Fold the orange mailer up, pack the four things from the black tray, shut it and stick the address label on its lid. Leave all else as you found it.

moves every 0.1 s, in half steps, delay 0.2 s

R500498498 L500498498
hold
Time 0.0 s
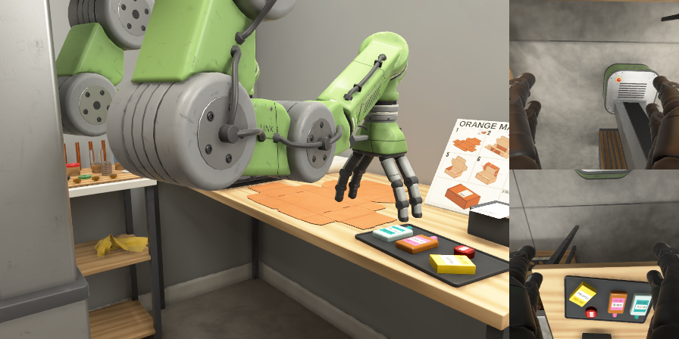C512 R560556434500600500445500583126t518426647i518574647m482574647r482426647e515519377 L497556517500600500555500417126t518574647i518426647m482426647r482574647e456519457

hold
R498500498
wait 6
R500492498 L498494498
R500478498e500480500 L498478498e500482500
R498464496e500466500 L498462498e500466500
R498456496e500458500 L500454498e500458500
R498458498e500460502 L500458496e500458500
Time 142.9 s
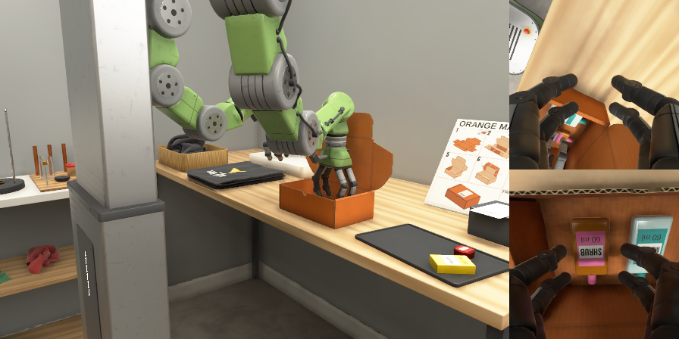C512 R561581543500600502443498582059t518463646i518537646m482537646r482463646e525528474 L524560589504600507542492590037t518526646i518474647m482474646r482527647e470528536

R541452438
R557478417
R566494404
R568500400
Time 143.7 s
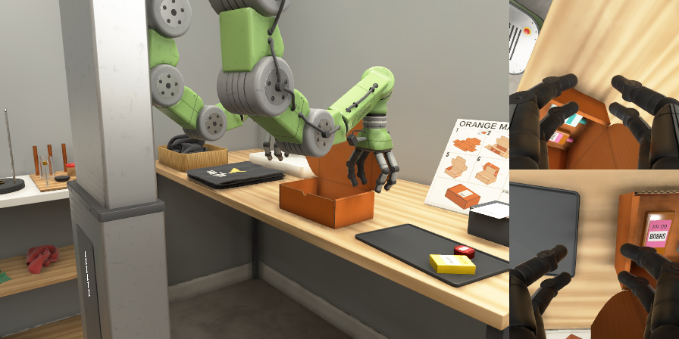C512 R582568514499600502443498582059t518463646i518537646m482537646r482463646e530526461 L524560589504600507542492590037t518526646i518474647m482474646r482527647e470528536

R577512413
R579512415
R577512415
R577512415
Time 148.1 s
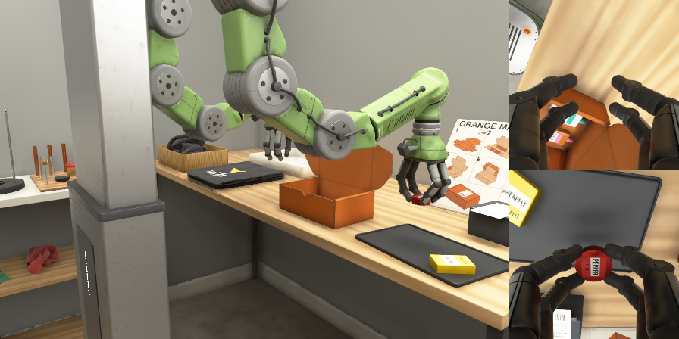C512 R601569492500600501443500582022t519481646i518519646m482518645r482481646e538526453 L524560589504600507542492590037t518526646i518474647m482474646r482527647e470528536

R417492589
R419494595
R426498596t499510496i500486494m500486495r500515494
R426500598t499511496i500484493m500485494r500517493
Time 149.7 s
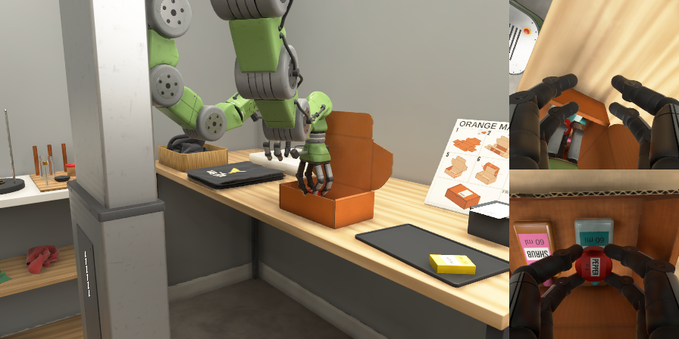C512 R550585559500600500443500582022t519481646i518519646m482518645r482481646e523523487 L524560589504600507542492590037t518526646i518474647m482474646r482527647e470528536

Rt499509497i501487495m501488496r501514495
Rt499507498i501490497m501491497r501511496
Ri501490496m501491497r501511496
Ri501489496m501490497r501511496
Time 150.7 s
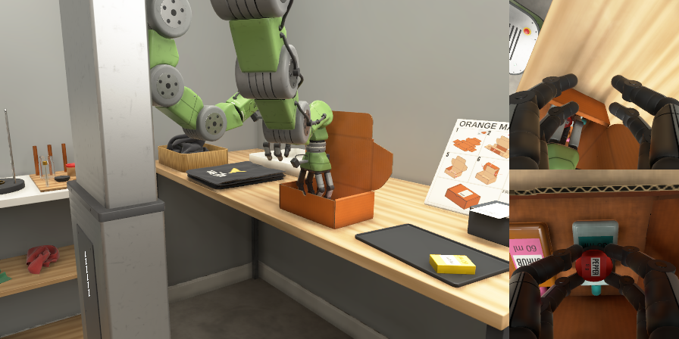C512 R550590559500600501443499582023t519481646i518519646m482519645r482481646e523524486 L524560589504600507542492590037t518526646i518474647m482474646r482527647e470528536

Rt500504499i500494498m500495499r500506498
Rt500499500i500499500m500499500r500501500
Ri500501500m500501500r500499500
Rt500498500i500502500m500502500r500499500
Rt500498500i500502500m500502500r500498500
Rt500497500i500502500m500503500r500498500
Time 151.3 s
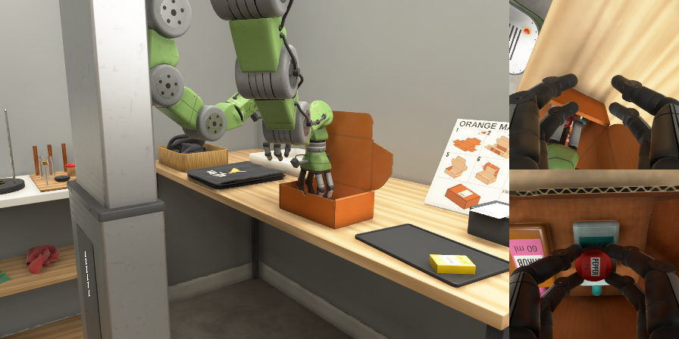C512 R550590559500600501443499582025t519479646i518520646m482520646r482479646e523524486 L524560589504600507542492590037t518526646i518474647m482474646r482527647e470528536

Rt500491500i500509500m500510500r500490500
Rt500486500i500515500m500515500r500485500
Rt500483500i500518500m500518500r500482500
Rt499486500i500515500m500514500r500486500
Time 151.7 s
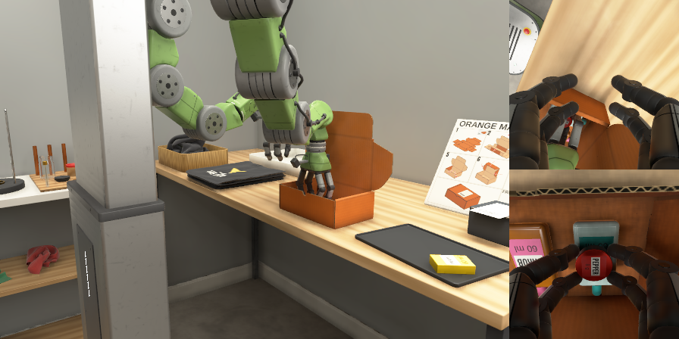C512 R550590559500600501443499582033t519475646i518524646m482524646r482476646e523524486 L524560589504600507542492590037t518526646i518474647m482474646r482527647e470528536

Rr500491500
hold
hold
hold
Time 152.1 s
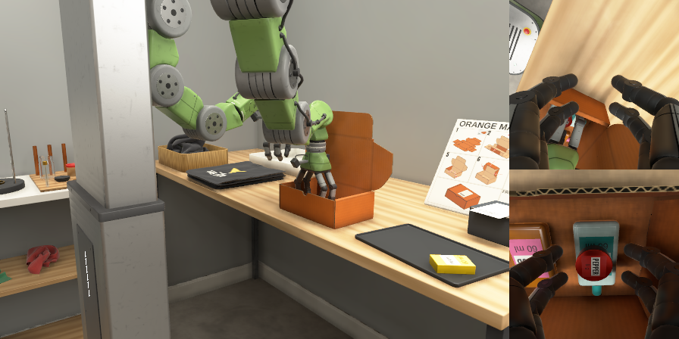C512 R550590559500600501443499582070t518457646i518542646m482542646r482458646e523524486 L524560589504600507542492590037t518526646i518474647m482474646r482527647e470528536

R502476496
R503438492
R507412485
R508408477500502500500
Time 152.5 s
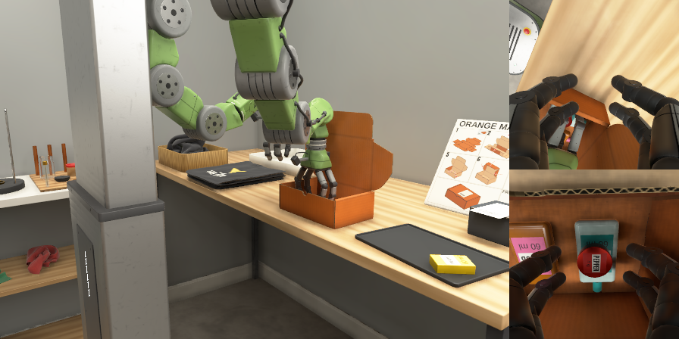C512 R550586558500600501443499582072t518456646i518544646m482543646r482456646e523524485 L524560589504600507542492590037t518526646i518474647m482474646r482527647e470528536

R518424456498508500500
R532454421498514502500
R540480396498518502500
R543494388498520500500
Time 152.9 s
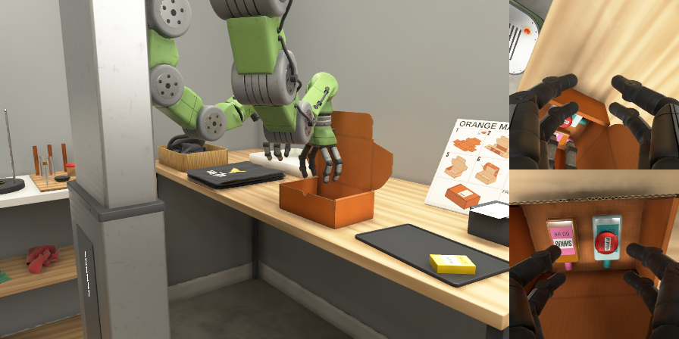C512 R554569551500600502446499584072t518456646i518544646m482543646r482456646e523523482 L524560589504600507542492590037t518526646i518474647m482474646r482527647e470528536

R545498386498522500500
R545500386496522500500
R543502386496522500500
R543502388498522500500
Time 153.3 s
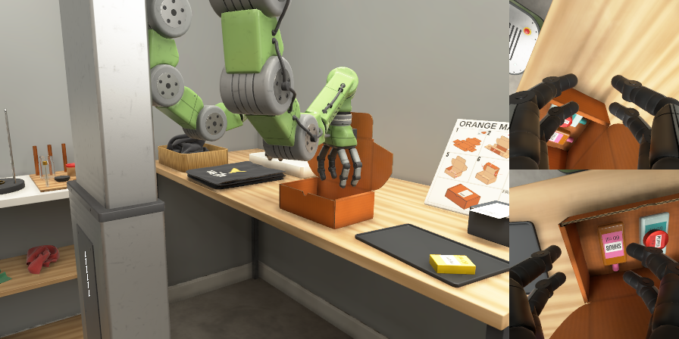C512 R563567527500600502459498591072t518456646i518544646m482543646r482456646e523529467 L524560589504600507542492590037t518526646i518474647m482474646r482527647e470528536

R549504390498520500500
R555506391498520500500
R562510395498522500500
R566512398496522500500
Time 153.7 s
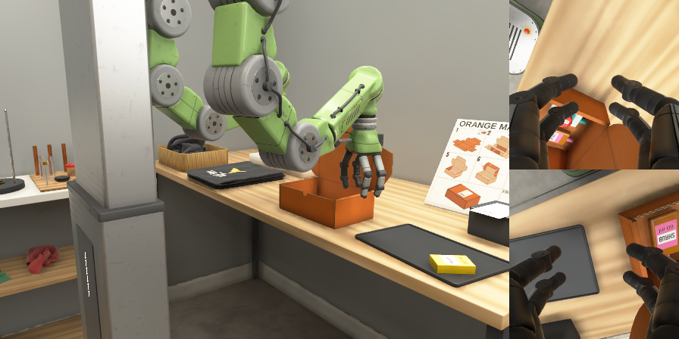C512 R573568504500600502474498597072t518456646i518544646m482543646r482456646e522532453 L524560589504600507542492590037t518526646i518474647m482474646r482527647e470528536

R568514398496520500500
R568512400498520500500
R568512400498520498500
R566512400498518498500
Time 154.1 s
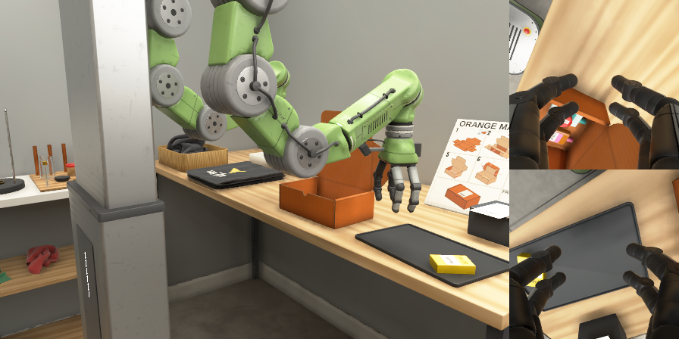C512 R587570482499600502490498599072t518456646i518544646m482543646r482456646e524533446 L524560589504600507542492590037t518526646i518474647m482474646r482527647e470528536

R566512398498520498500
R568512400498520498500
R552508423498516498500
R523502460
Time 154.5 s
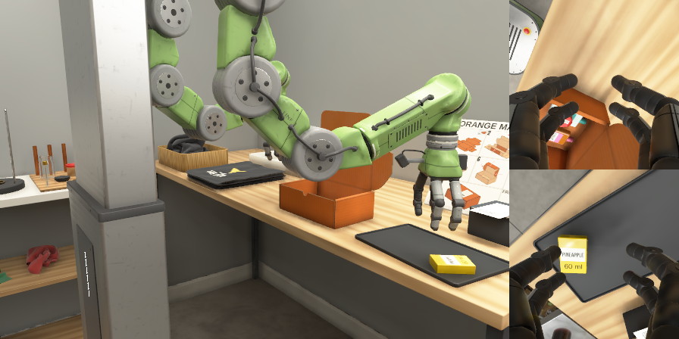C512 R602573461500600502504498600072t518456646i518544646m482543646r482456646e530533441 L524560589504600507542492590037t518526646i518474647m482474646r482527647e470528536

hold
R498498500
hold
R498498500500500500500
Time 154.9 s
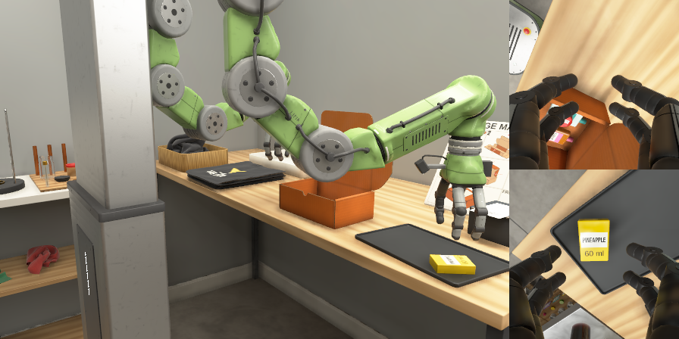C512 R607574453500600501509499600072t518456646i518544646m482543646r482456646e534533439 L524560589504600507542492590037t518526646i518474647m482474646r482527647e470528536

hold
hold
hold
hold
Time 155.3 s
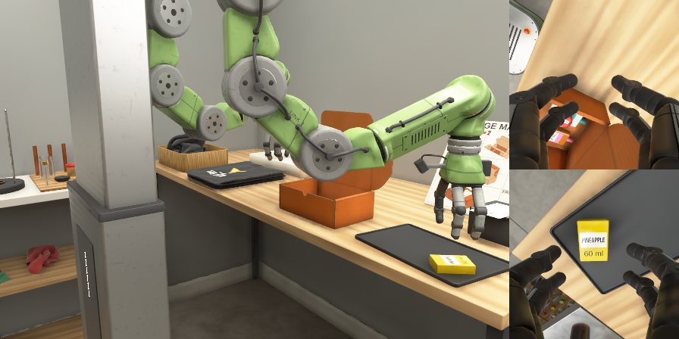C512 R607574453500600501509499600072t518456646i518544646m482543646r482456646e534533439 L524560589504600507542492590037t518526646i518474647m482474646r482527647e470528536

R496498500
R496500502
hold
hold
hold
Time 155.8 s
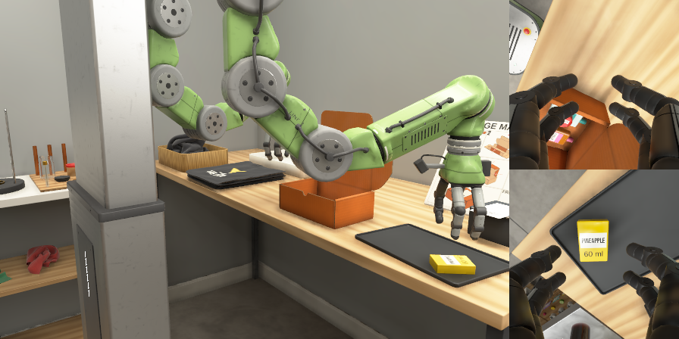C512 R607574453500600501509499600072t518456646i518544646m482543646r482456646e534533439 L524560589504600507542492590037t518526646i518474647m482474646r482527647e470528536

R500532498t500502500i500497500m500497500r500502500
R500564498t500507500i500490500m500490500r500510500
R500568500t500502500i500497500m500497500r500503500
R498560500t500507499i500490499m500491499r500510499
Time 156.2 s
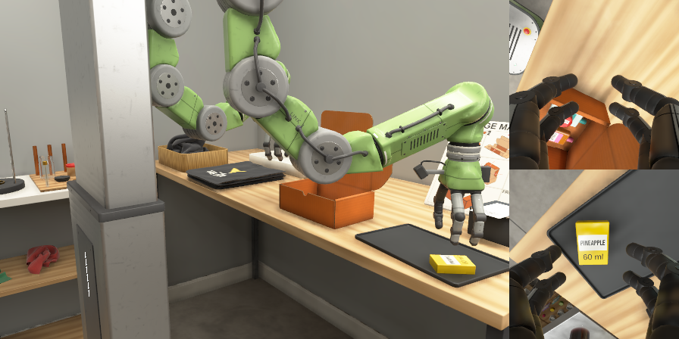C512 R607579453500600501509499600070t518457646i518543646m482542646r482457646e534534439 L524560589504600507542492590037t518526646i518474647m482474646r482527647e470528536

R496552500502502498500t500499500i500503500m500504500r500497500
R498542500
R498522498
hold
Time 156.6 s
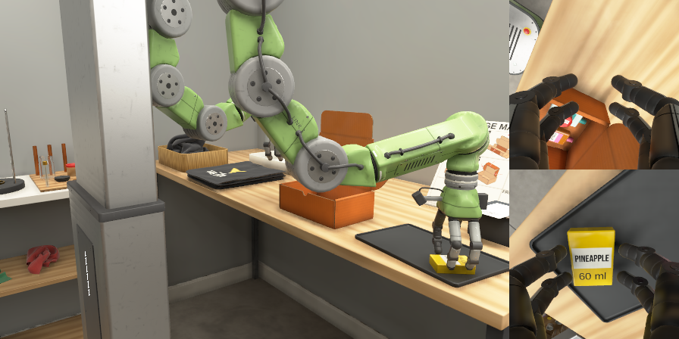C512 R607592454500600501510499599060t518461646i518537646m482537646r482463646e532538439 L524560589504600507542492590037t518526646i518474647m482474646r482527647e470528536

R498500500
R498500500
Rt500503500i500497500m500497500r500503500
Rt500508500i500491500m500491500r500509500
Rt500512500i500488500m500488500r500512500
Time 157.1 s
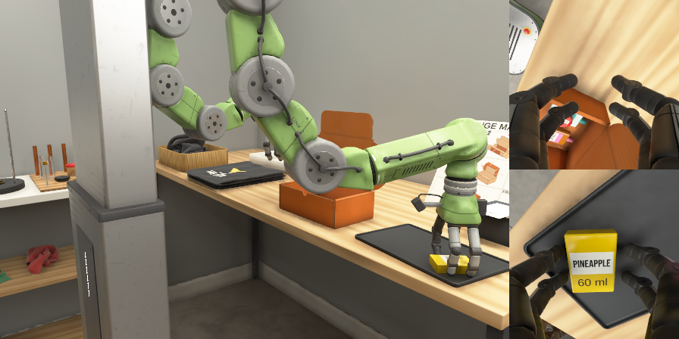C512 R607594454501600501510499599065t518460646i518541646m482541646r482459646e531538439 L524560589504600507542492590037t518526646i518474647m482474646r482527647e470528536

Rt500501500i500498500m500499500r500502500
Rt500505499i500493499m500493499r500507499
Rt500509498i500486497m500486497r500514497
R498492500t500515497i500479495m500479495r500521495
R498462500
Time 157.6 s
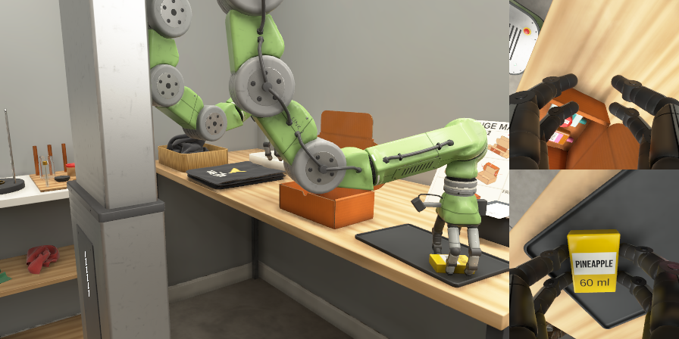C512 R607594454501600501510499599051t518467646i518533646m482534646r482467647e531538439 L524560589504600507542492590037t518526646i518474647m482474646r482527647e470528536

R498428500
R493402507500496500500
R482398522498492502500
R462426553498484502500
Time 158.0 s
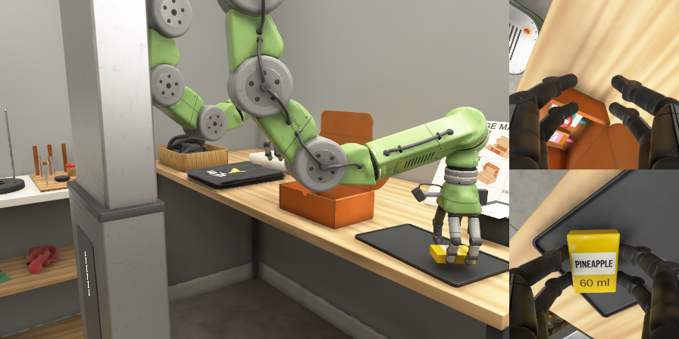C512 R607586454501600501510499599047t518469646i518532646m482531646r482469646e532537439 L524560589504600507542492590037t518526646i518474647m482474646r482527647e470528536

R443462583500474502500e474482520 Le502502502
R430482598500470500500
R428488602500468500500
R428490600500468502500
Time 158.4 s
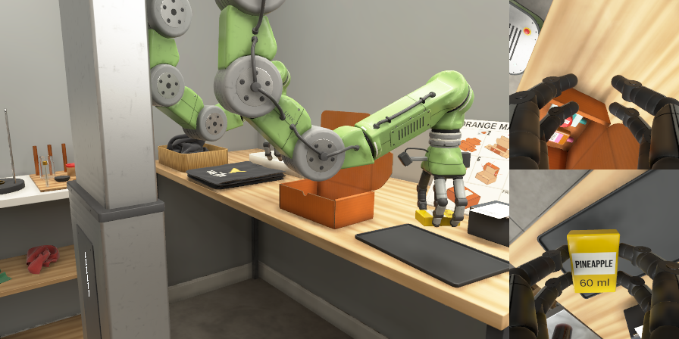C512 R600571464501600501498499600047t518469646i518532646m482532646r482469646e530533442 L524560589504600507542492590037t518526646i518474647m482474646r482527647e470528536

R428490598502468502500
R428490598502468502500
R430492600502468502500
R440492605502474502500
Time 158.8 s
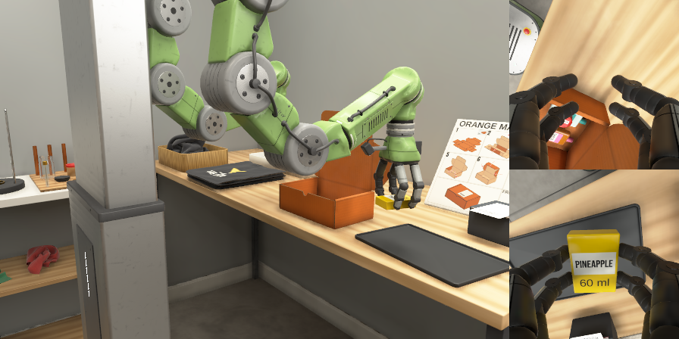C512 R585569486501600500474500597047t518469646i518532646m482531646r482469646e523532446 L524560589504600507542492590037t518526646i518474647m482474646r482527647e470528536

R449494611502478502500
R457496614502482502500
R461498616502484500500
R463498615502484500500
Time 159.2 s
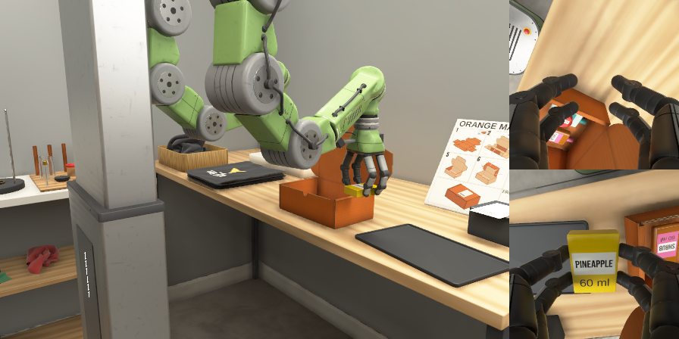C512 R572567509500600500455500589047t518469646i518532646m482531646r482469646e523531455 L524560589504600507542492590037t518526646i518474647m482474646r482527647e470528536

R465504609502486500500
R473528585502490500500
R481556556504492500500
R490572525
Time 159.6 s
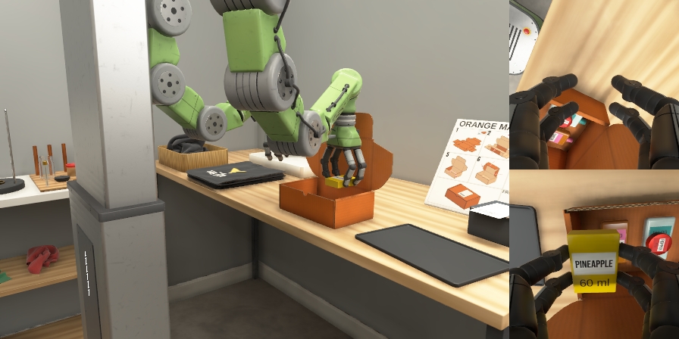C512 R564568534500600499445500584047t518469646i518532646m482531646r482469646e526527471 L524560589504600507542492590037t518526646i518474647m482474646r482527647e470529536

R498572504
R500560498
R500544496
R500522498
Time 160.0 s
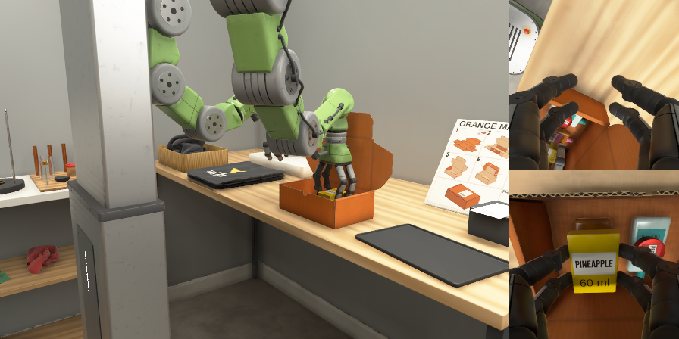C512 R561583542500600500442500582047t518469646i518532646m482532646r482469646e525529475 L524560589504600507542492590037t518526646i518474647m482474646r482527647e470528536

R500506498
hold
hold
hold
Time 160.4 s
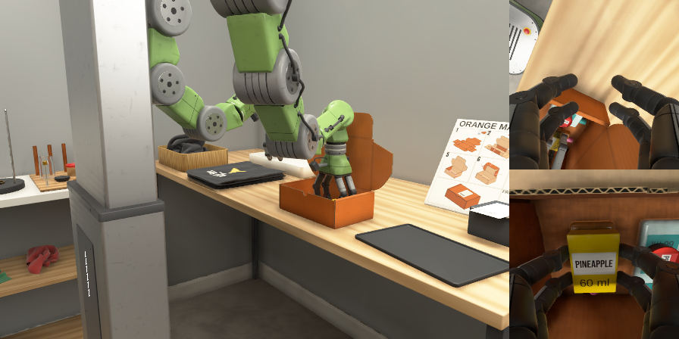C512 R561589542500600501442499582047t518469646i518532646m482532646r482469646e525530474 L524560589504600507542492590037t518526646i518474647m482474646r482527647e470528536

hold
R502498496
hold
hold
R500498496
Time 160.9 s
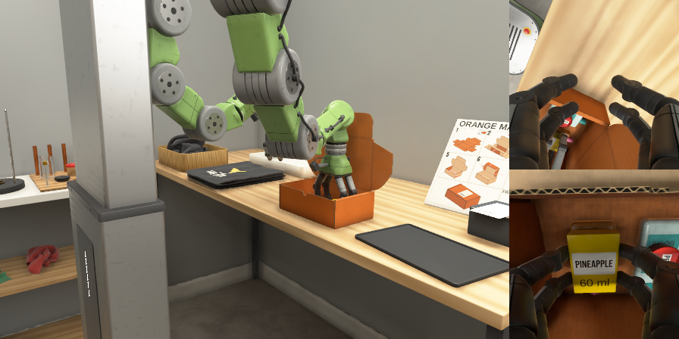C512 R562589542500600501442499582047t518469646i518532646m482532646r482469646e525530474 L524560589504600507542492590037t518526646i518474647m482474646r482527647e470528536

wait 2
Rt500506498i500490498m500490498r500510498
Rt500501500i500499500m500499500r500501500
Rt500499500i500501500m500501500r500499500
Rt500499500i500502500m500502500r500499500
Rt500498500i500502500m500502500r500498500
Rt500497500i500502500m500502500r500498500
Ri500502500m500502500r500497500
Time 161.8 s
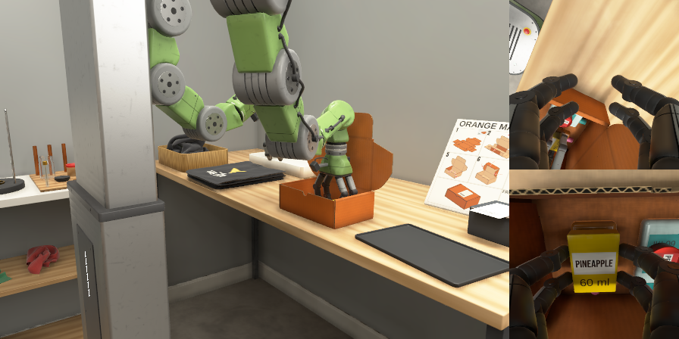C512 R562589542500600501442499582051t518467646i518534646m482534646r482467647e525530473 L524560589504600507542492590037t518526646i518474647m482474646r482527647e470528536

Rt500498500i500502500
hold
Rm500501500
R500476498r500499500
R500438498
R500410494500496500500
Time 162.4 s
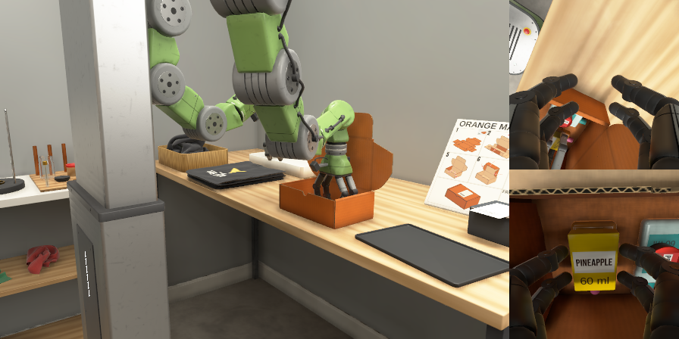C512 R562589542500600501442499582056t518464646i518536646m482536646r482464647e525530473 L524560589504600507542492590037t518526646i518474647m482474646r482527647e470528536

R501402488498492500500
R508410475498478500500
R517426458498462502500
R520442446498452502500
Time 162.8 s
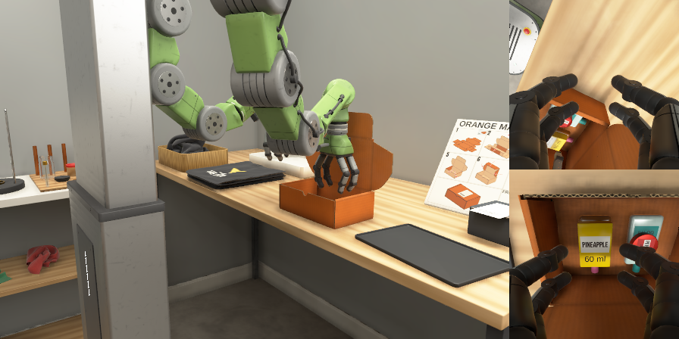C512 R562572541500600501440499580057t518464646i518536646m482536646r482463646e526528474 L524560589504600507542492590037t518526646i518474647m482474646r482527647e470528536

R521450442498446500500
R521454442498446500500
R521454442498446500500
R521454442498446500500 L502486496500508502500
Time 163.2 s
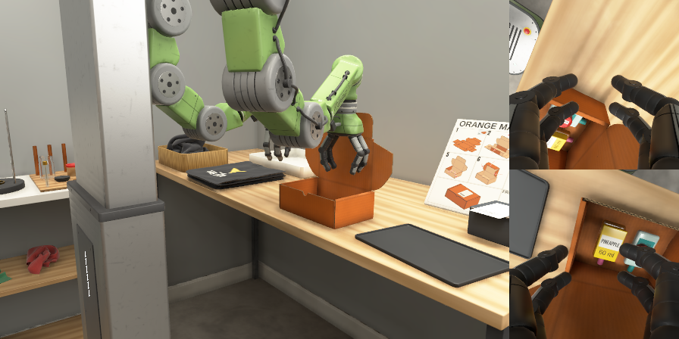C512 R566558531500600502417499556057t518464646i518536646m482536646r482463646e527523469 L524560589504600507542492590037t518526646i518474647m482474646r482527647e470528536

R519456444498446500500 L507462491498522502500
R520458452498448500500 L513446489498530502500
R521460464498448500500 L513442489496532504500
R520464478498446500500 L513442489496532504500
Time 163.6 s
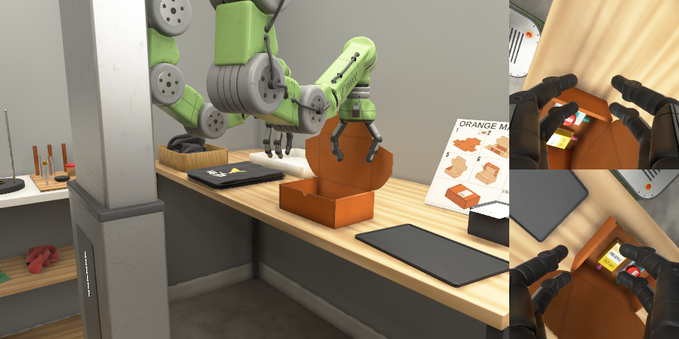C512 R571548519499600502402499518057t518464646i518536646m482536646r482463646e526514462 L525557588503600506549493587037t518526646i518474647m482474646r482527647e471526537

R519466490498446500500 L513442487494532502500
R520468498498448500500 L517442491494532502500
R521468506500448500500 L526442496496532504500
R532474521500454500500e511482509 L543456505496526504500e536438521
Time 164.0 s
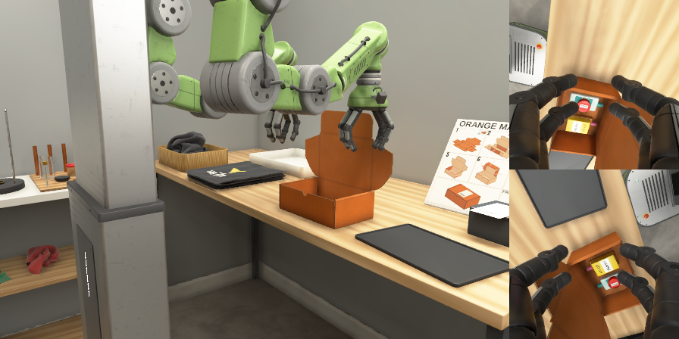C512 R575540514499600500402499478057t518464646i518536646m482536646r482463646e527504460 L528544586502600502569497572037t518526646i518474647m482474646r482527647e473512538

R550482542500464500500e518494519 L566476517498516502500e553452532
R565492563500476500500 L582494525e563464537
R573502580e539486541 L587504533500502498500e565468539
R558504566 L568504526
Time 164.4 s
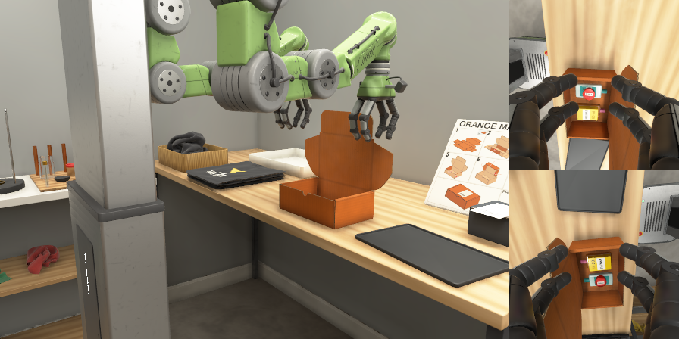C512 R583535519499600500416499446057t518464646i518536646m482536646r482463646e534498466 L538535587499600499582501558037t518526646i518474647m482474646r482527647e481498542

R525500532 L529500512
R500494504
L491494493
R493496493502500498500
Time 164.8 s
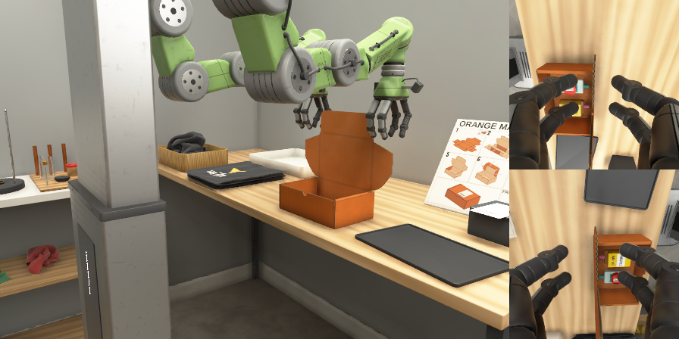C512 R595536532497600498418497442057t518464646i518536646m482536646r482463646e544492477 L552536593498600499582502557037t518526646i518474647m482474646r482527647e492492548

R500512496t500505500i500495500m500495500r500506500 L500510496t500499500r500499500
R504534500t500511500i500489500m500489500r500511500e498506500 L502534500t500494499i500510498m500509498r500490498
R502546502t500512500i500488500m500488500r500512500e496510494 L502548500t500499500i500502500m500502500r500498500
R500548500502500498500t500501500i500497500m500498500r500503500 L498550500t500497500i500506499m500506499r500494499
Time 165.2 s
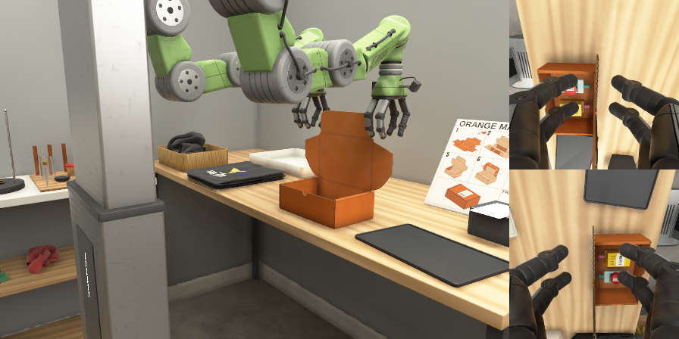C512 R594536531499600500418499442055t518465646i518536646m482536646r482464647e544493477 L551536592500600500582500557037t518526646i518474647m482474646r482527647e491494548

R496548496t500506499i500491498m500491499r500510498 L496548496t500489497i500515495m500515495r500484495
R496544496t500503500i500497500m500497500r500503500 L496544496t500499500i500502500m500502500r500498500
R496536496500500500500t500505499i500494499m500494499r500506499 L496534496t500503501i500495502m500495502r500506502
R500516498t500500501i500500501m500500501r500499501 L498516496r500510503
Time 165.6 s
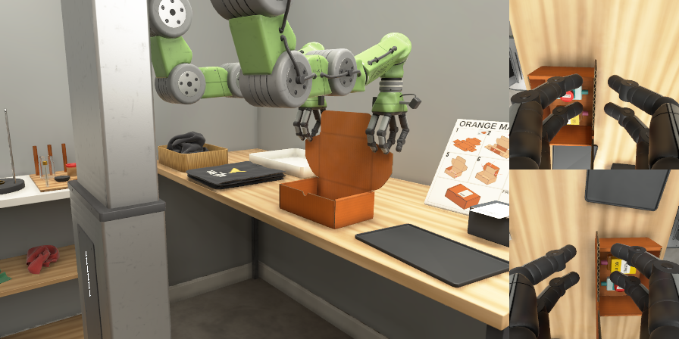C512 R595547532499600500418499442037t518473646i518526646m482526646r482474646e543498476 L551547592499600499582501557022t518520645i518482645m482482645r482517645e491501547

R500502498t500503499i500496499m500496499r500505499
Rt500499501i500501501m500501501r500499501 L500500498502500500500
hold
Rr500497501
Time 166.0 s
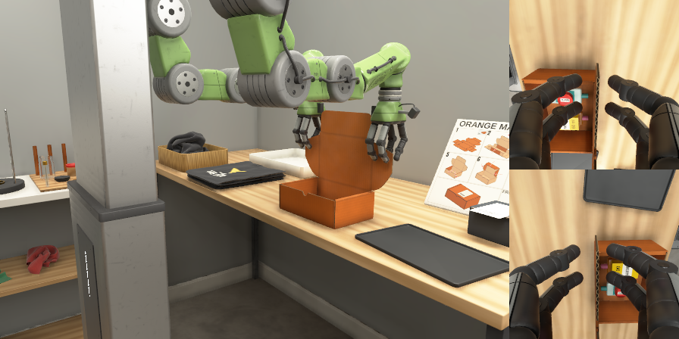C512 R594552532499600500418499442028t518478646i518521646m482522646r482479646e542500476 L551552592500600499582501557029t518523646i518478647m482478646r482522646e490504547

hold
Ri500501500
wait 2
Rt500506500i500495500m500495500r500505500 Lt500496500i500505500m500505500r500495500
hold
Rt500506500i500495500m500495500r500506500 Lt500495500i500505500m500505500r500495500
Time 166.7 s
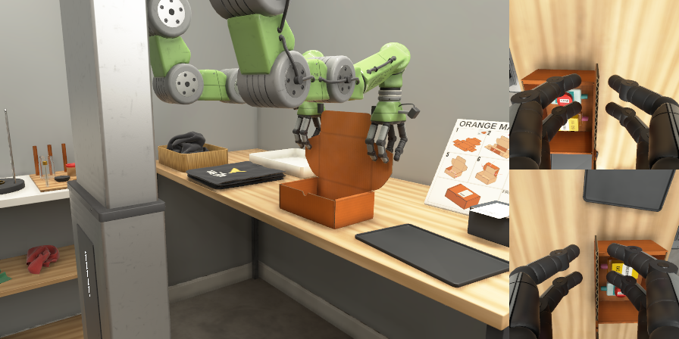C512 R594552532499600500418499442030t518477647i518523647m482523647r482477647e542500476 L551552592500600500582500557029t518523646i518478647m482477646r482522646e490504547

Rt500506500i500495500m500495500r500506500 Lt500496500i500505500m500505500r500495500
Rt500506500i500495500m500495500r500506500 L498498498t500496500i500505500m500505500r500495500
Rt500506500i500495500m500495500r500506500 Lt500496500i500505500m500505500r500495500
Rt500506500i500495500m500495500r500506500 Lt500496500i500505500m500505500r500495500
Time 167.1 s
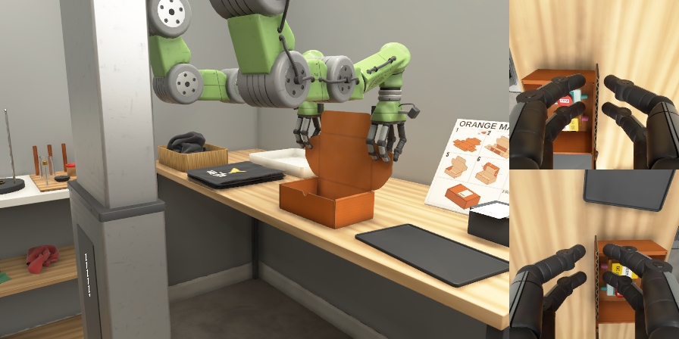C512 R594552532499600500418499442017t518484647i518517647m482517647r482483647e542500476 L551552592500600500582500557018t518517646i518483647m482483647r482517647e490504547

Rt500506500i500495500m500495500r500506500 Lt500496500i500505500m500505500r500495500
Rt501506500i500495500m500495500r500506500 Lt500496500i500506500m500505500r500495500
Ri500494500m500494500r500506500 Lt500496500i500506500m500505500r500495500
Rt500503498i500496498m500496498r500504498 Lt500496500i500505500m500505500r500500499
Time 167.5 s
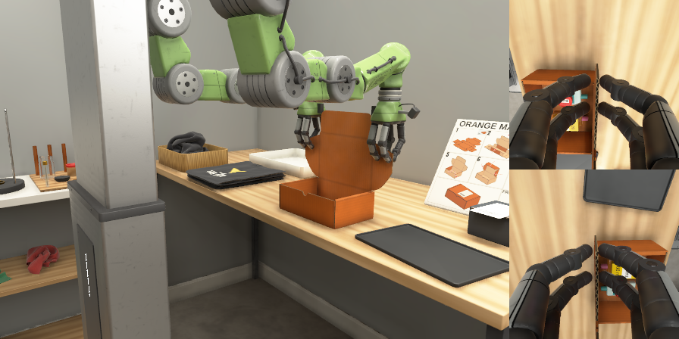C512 R594552532499600500418499442004t518492647i518511647m482511647r482490647e542500476 L551552592500600500582500557007t518512646i518489647m482489647r482511647e490504547

Rt500508495i500489494m500489494r500510494 Lt500495500i500501499m500504500r500501499
Rt500513493i500482490m500482490r500517490 Lt500497499i500506497m500505498r500493497
Rt500514493i500481490m500481490r500519490 Lt500492496i500514493m500512494r500485494
R498496498 Lt500488493i500521489m500518489r500479491
